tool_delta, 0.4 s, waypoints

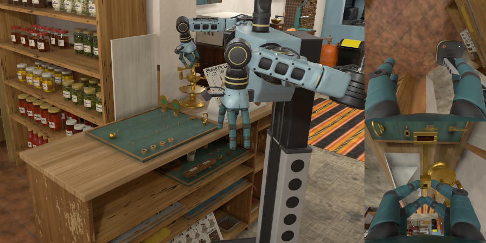R 52 466 1986, 21 94 26, -76 -2 65, 13, tips 18 -14 129, 19 15 130, -19 5 126, -19 -5 126. L 143 415 955, 0 100 0, -16 0 99, 112, tips 19 66 131, 19 -66 131, -19 -66 131, -19 66 131. Base. Camera 751, 1 37 93, 100 -1 0

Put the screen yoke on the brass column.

R329575488498499500487t500525488i500460471m500472480r500528480 L500500500 B500500500
